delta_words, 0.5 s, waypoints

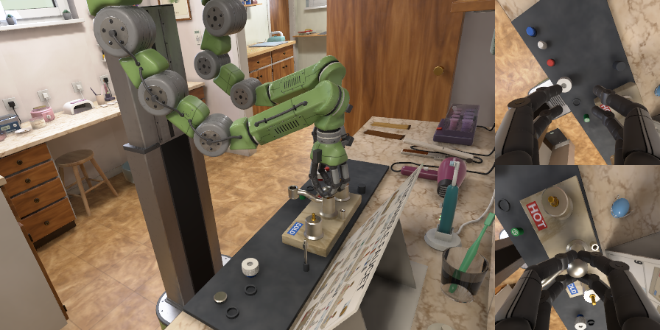R 174 472 773, 0 100 0, 60 0 -80, 0, tips 20 -7 144, 18 7 144, -18 6 145, -18 -7 145. L 228 452 1005, 0 100 0, 42 0 -91, 46, tips 19 31 147, 18 -31 147, -18 -31 147, -18 31 147. Base. Camera 593, -4 43 90, 99 10 0

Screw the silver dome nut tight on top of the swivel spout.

R left 1 up 5 ccw 10 open 28t499485502i500516502m500518502r500484502 L right 0 open 1t500501500i500499499m500499499r500500500 B500500500
